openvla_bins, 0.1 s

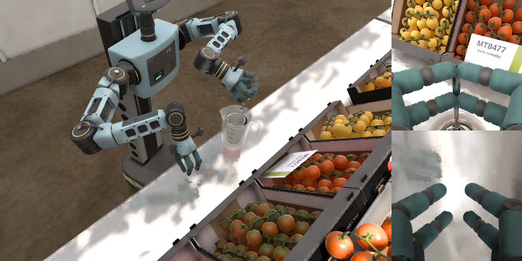R -21 136 992, 20 85 49, 60 28 -75, 19, tips 19 -19 131, 19 17 132, -19 16 131, -19 -13 131. L 217 -129 968, 84 54 6, -40 68 -61, 0, tips 19 7 109, 19 -8 109, -19 -8 109, -19 7 109. Camera 907, 0 -67 -75

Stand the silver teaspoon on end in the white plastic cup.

128 128 128 128 128 128 43 128 128 128 128 128 128 128 128 128 128 128 128 127 135 135 128 128 128 0 128 128 128 128 128 128 128 128 128 128 128 128
